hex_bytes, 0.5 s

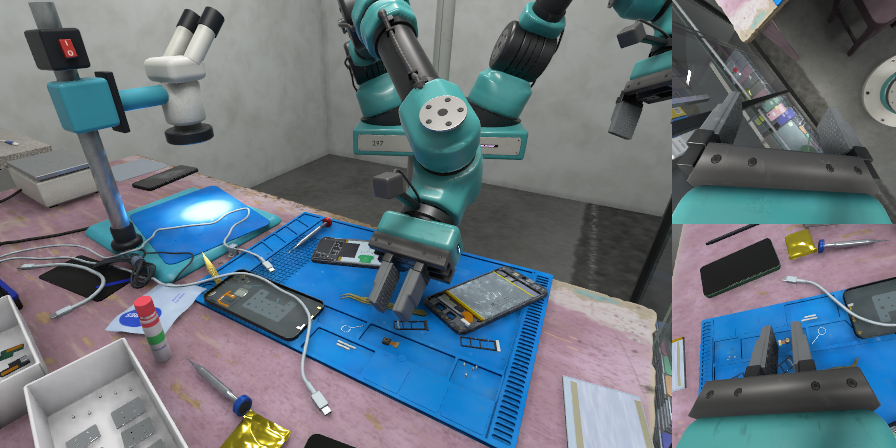R 51 284 337, -47 57 -68, -82 1 57, 20. L 471 154 569, -34 86 -38, -13 36 92, 94. Camera 336, -2 47 88, 100 5 0

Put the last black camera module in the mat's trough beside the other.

6618C348A6477DC946896800800800800800800000
